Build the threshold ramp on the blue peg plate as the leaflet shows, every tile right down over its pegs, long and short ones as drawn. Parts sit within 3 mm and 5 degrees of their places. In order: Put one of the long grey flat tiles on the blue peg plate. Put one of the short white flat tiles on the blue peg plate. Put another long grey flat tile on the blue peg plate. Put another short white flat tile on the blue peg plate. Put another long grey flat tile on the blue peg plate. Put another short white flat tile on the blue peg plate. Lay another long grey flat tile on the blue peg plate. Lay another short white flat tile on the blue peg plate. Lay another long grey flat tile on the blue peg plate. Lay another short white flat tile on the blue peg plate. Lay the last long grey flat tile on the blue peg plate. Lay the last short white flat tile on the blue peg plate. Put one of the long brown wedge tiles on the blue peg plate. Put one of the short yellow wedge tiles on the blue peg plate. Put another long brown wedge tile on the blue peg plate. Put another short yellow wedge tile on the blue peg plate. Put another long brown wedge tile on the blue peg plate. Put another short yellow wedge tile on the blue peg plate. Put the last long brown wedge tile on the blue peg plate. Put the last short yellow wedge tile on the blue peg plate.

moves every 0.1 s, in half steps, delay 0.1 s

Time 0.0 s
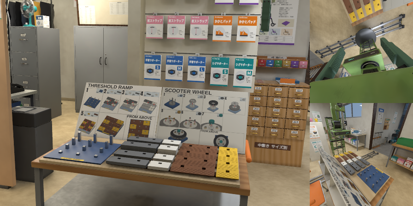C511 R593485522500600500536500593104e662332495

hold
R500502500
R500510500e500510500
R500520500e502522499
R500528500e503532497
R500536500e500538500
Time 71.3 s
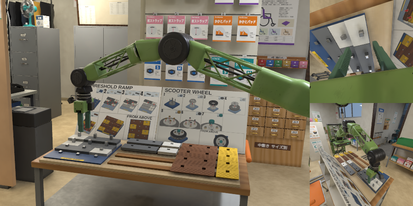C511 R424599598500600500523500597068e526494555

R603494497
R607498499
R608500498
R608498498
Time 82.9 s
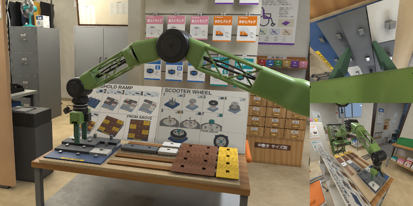C511 R420609583500600500523500597060e520499546

R514454499
R539448494
R567458490500500500510
R590476487
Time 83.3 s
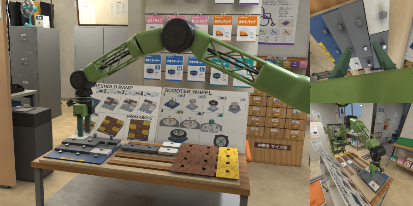C511 R428599582499600500523500597063e526485545

R604490486
R608496485
R607498483
R607500483
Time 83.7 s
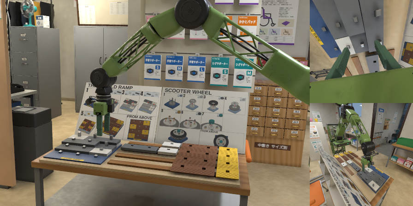C511 R452598578499600501523500597070e538465544

R607498483
R607498486
R607500486
R608500485
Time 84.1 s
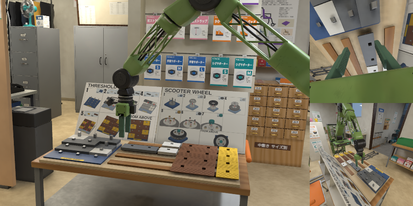C511 R476598575499600501523500597070e550451543

R607500483
R606500485
R606500485
R606498485
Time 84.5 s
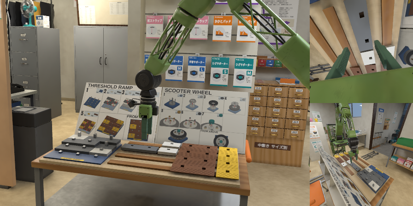C511 R500598571499600501523500597070e560440543

R603506484
R597522486
R574534490
R542542495
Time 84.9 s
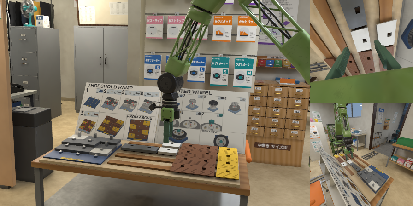C511 R520602568499600500523500597070e566435544

R517538496
R507524499
R500510500
R498506501
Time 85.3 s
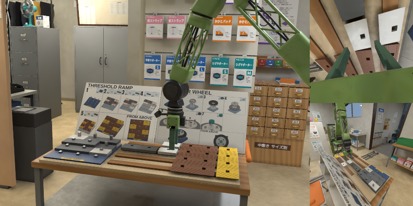C511 R523608568500600500523500597070e564439546

hold
hold
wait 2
R500508500499500498500
R499518498
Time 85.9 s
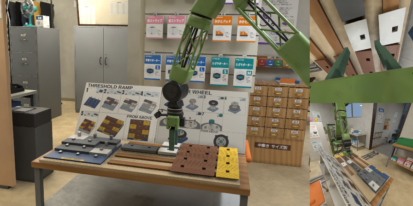C511 R523608568500600500523500597070e563439547

R499524498
R502520499
R500514500
R500508500
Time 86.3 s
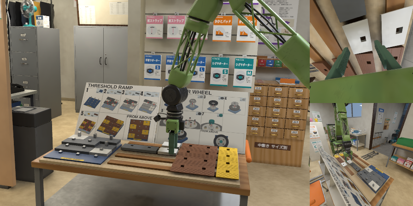C511 R523613567500600500523500597070e560442548

hold
hold
R500500500500502500460
R500500500500502500460
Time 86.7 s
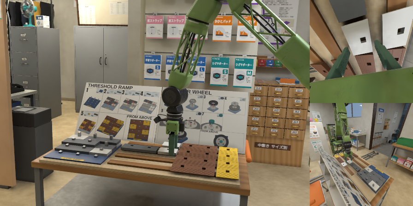C511 R523614567500600500523500597070e560443548

R500500500500500500460
hold
hold
hold
R500500500500500500460
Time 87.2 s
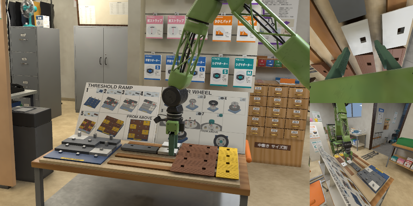C511 R523614567500600500523500597064e560443548

R500500500500500500460
R500500500500500500490
R500500500500500500490
R500496500500500500490
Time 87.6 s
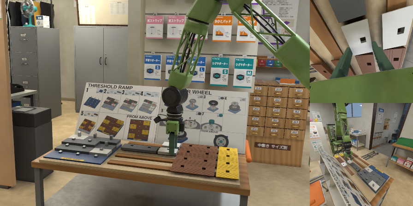C511 R523614567500600500523500597055e560443548

R500480500
R496462501
R481446502
R460442504
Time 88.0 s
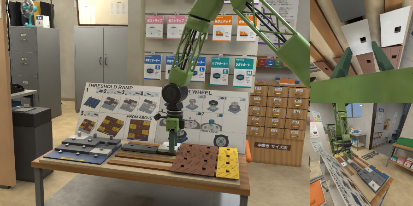C511 R522608568500600500523500597055e564438546

R434458507
R408478510
R396492511
R394498511
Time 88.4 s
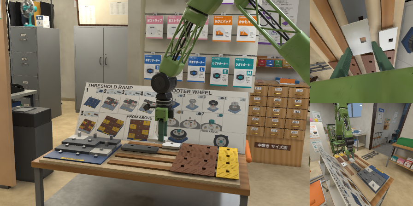C511 R505600569501600500523500597055e560440543

R392502510
R395502510
R395500513
R394502511
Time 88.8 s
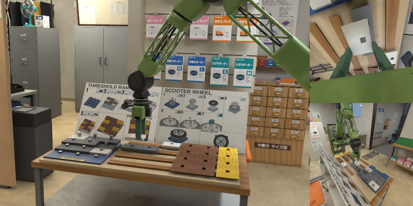C511 R482600572501600500523500597055e549451542

R395502510
R401502510
R424506507
R450512504
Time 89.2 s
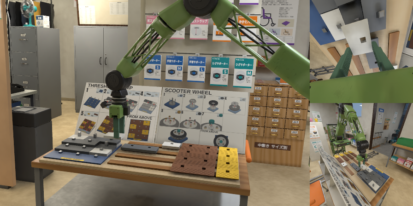C511 R459600574501600500523500597055e539463542

R476512502
R491514502
hold
hold
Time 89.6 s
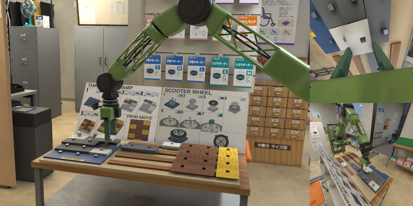C511 R454603575500600500523500597055e537466543

R502500499
hold
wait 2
R500508500
R500514500
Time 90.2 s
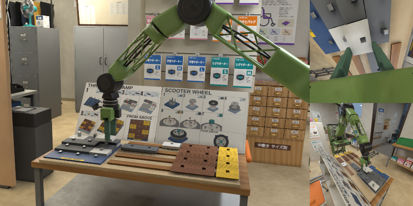C511 R454603575500600500523500597055e537466543

R500516500
R502514499
R500518500
R500520500
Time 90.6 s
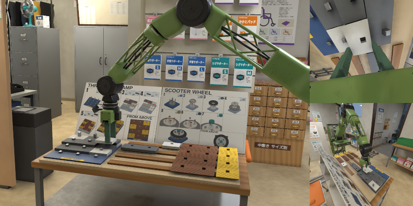C511 R455606574500600500523500597055e536468543

R500518500
R500510500
R500504500
hold
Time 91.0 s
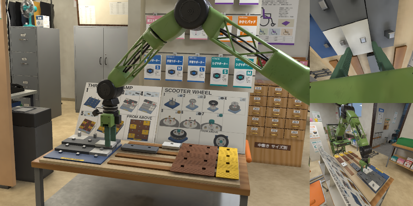C511 R455610575500600500523500597055e535470544

hold
R500500500500500500510
R500500500500500500505
hold
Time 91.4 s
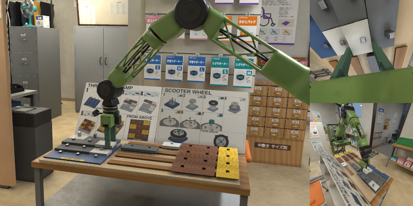C511 R455610574500600500523500597060e535470543

hold
R500498500
R500484500
R501470502
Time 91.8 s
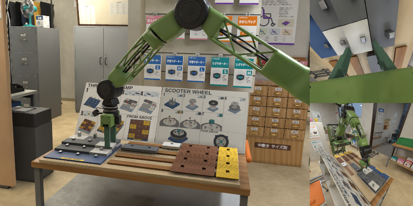C511 R455609575500600500523500597060e535469543

R511462501
R524466501500500500510
R550476501
R574490502
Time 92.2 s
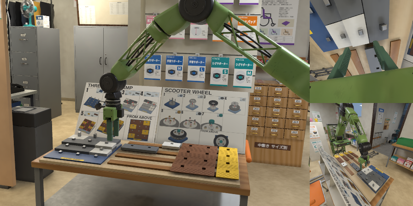C511 R461601575500600500523500597070e541461543

R588498504
R592500506
R586508505
R574518502
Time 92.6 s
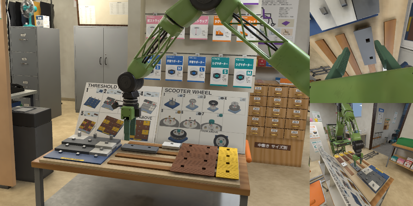C511 R480602576500600500523500597070e550452545

R547526501
R524526501
R508524501
R503514500
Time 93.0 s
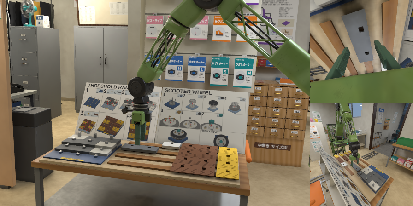C511 R487607576500600500523500597070e550452547

hold
hold
hold
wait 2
R499510498
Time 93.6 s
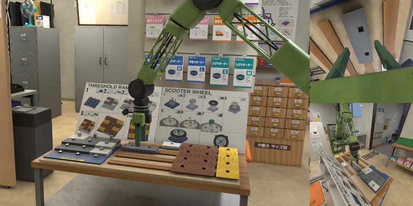C511 R487608576500600500523500597070e550452547

R497518500
R497524500
R500522500501500502500
R500516500
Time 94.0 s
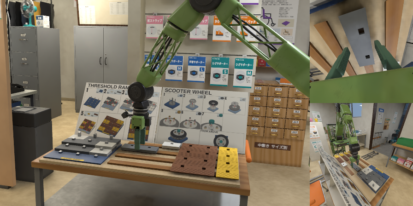C511 R487613576500600500523500597070e548455548

R500506500
hold
R500500500500500500460
R500500500500500500460
R500500500500500500460
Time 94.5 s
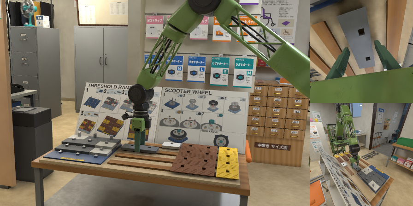C511 R487613576500600500523500597067e547456548

R500500500500500500460
R500500500500500500490
R500500500500500500490
R500498500500500500490
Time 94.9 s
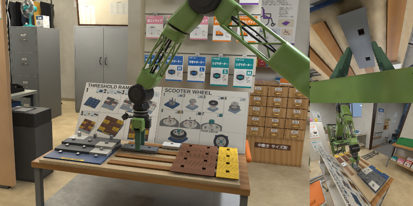C511 R487614576500600500523500597055e547456548

R500480500
R498460501
R484444505
R465440510
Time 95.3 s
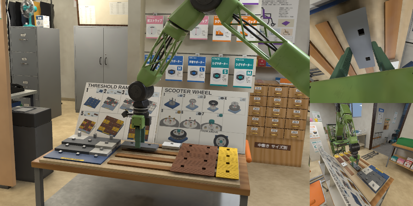C511 R486608576500600500523500597055e550452546

R441446519
R422462527
R407482531
R400492532
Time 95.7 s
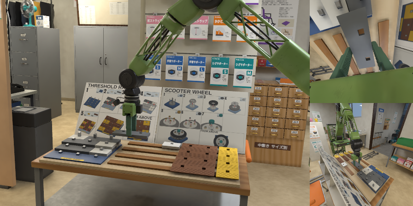C511 R472597581500600500523500597055e547456547

R398498533
R398502533
R398500533
R398502533
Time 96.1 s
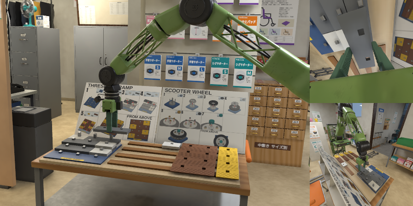C511 R449596588500600500523500597055e536472550

R400502532
R406502530
R426508523
R451512516
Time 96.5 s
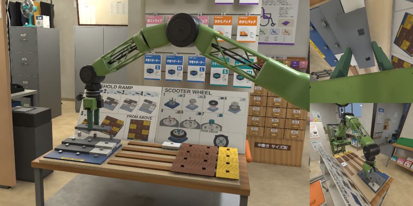C511 R428597595500600500523500597055e526493553

R475514507
R493512501
R500506500
R500502500
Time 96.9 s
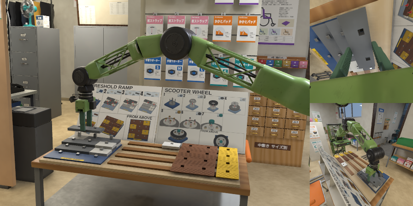C511 R423599596500600500523500597055e524497554

hold
hold
hold
R500506500
R501512502
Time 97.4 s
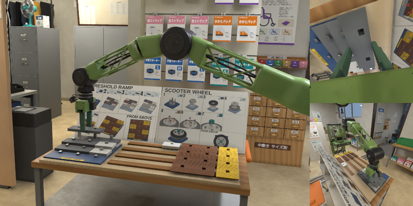C511 R423600597500600500523500597055e523498554

R501516502
R500514500
R498518501
R500524500
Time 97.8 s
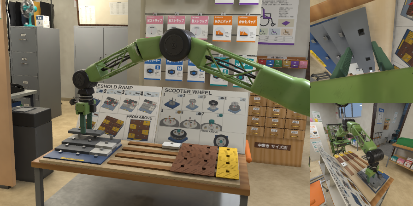C511 R423603597500600500523500597055e523500554

R500524500
R500516500
R500508500
hold
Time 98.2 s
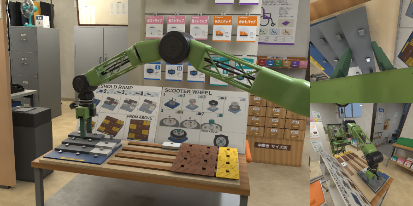C511 R423608597500600500523500597055e522502554

hold
R500500500500500500510
R500500500500500500505
hold
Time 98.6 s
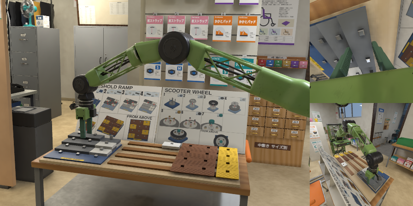C511 R423608597500600500523500597060e522502554

hold
R500498500
R502482499
R507464499
R532454498
